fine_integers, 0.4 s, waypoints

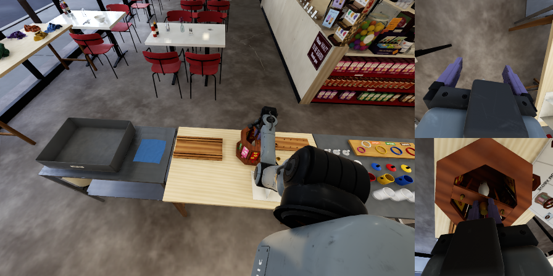R 132 -734 210, 0 0 -100, -80 61 0, 21. L 277 168 290, 18 0 -98, 0 -100 0, 94. Base. Head -66 55. Camera 190 -66 1021, 24 -52 -82, -91 -41 0
13171,-73353,21019,-13929,28145,-24,2107,27686,16828,29007,-31263,-22,-2879,9400,0,0,0,-11495,9582

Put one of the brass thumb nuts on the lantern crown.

13170,-73321,20919,-13919,28146,-46,4408,27684,16843,29021,-31261,-21,-2879,9400,12,-1,0,-11491,9583
